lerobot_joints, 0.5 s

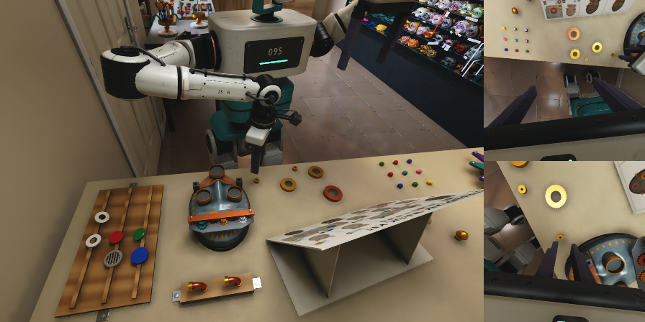R joints 105 39 -105 124 97 -79 37, 350 -130 92, 0 0 -100, 72 -69 0, 29. L joints 154 38 -113 103 -39 100 -121, 332 171 380, 0 0 -100, 0 -100 0, 128. Torso joints 381. Base. Camera 791 -383 610, -65 29 -70, 38 93 4
{"right_j1.pos": 104.7, "right_j2.pos": 38.9, "right_j3.pos": -104.8, "right_j4.pos": 124.4, "right_j5.pos": 96.5, "right_j6.pos": -79.3, "right_j7.pos": 37.3, "right_grip.pos": 23, "left_j1.pos": 154.0, "left_j2.pos": 37.5, "left_j3.pos": -113.2, "left_j4.pos": 102.7, "left_j5.pos": -38.8, "left_j6.pos": 99.5, "left_j7.pos": -121.0, "left_grip.pos": 100, "t1.pos": 381.0, "forward.pos": 0.0, "left.pos": 0.0, "turn_left.pos": 0.0}

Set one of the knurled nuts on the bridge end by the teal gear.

{"right_j1.pos": 98.0, "right_j2.pos": 36.2, "right_j3.pos": -108.3, "right_j4.pos": 124.6, "right_j5.pos": 87.7, "right_j6.pos": -75.4, "right_j7.pos": 25.9, "right_grip.pos": 23, "left_j1.pos": 154.0, "left_j2.pos": 37.5, "left_j3.pos": -113.2, "left_j4.pos": 102.7, "left_j5.pos": -38.8, "left_j6.pos": 99.5, "left_j7.pos": -121.0, "left_grip.pos": 100, "t1.pos": 381.0, "forward.pos": -0.1, "left.pos": -0.1, "turn_left.pos": 0.0}
